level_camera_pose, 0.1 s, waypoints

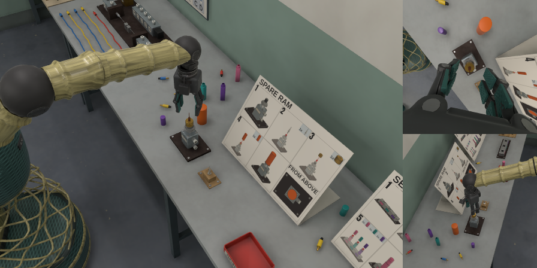R -44 932 985, 0 100 1, 97 0 -26, 54. Base. Camera 1130, 0 74 68, 100 0 0
R489733496500600501597500474054 B500500500

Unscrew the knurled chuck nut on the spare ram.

R489747495500600500590500457054 B500500499
